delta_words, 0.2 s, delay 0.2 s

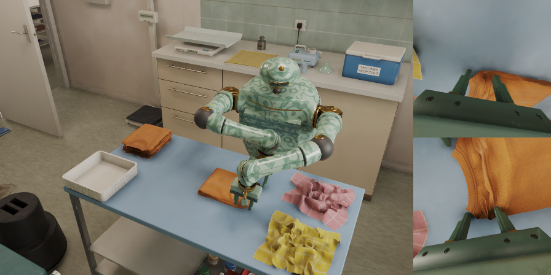R 199 982 1220, -21 97 -11, -88 -14 45, 54. L 130 982 1084, -5 97 24, -91 -14 40, 48. Base. Camera 1001, -1 52 85, 100 2 0

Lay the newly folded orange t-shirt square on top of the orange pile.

R down 3 near 1 L down 4 away 1 B500500500
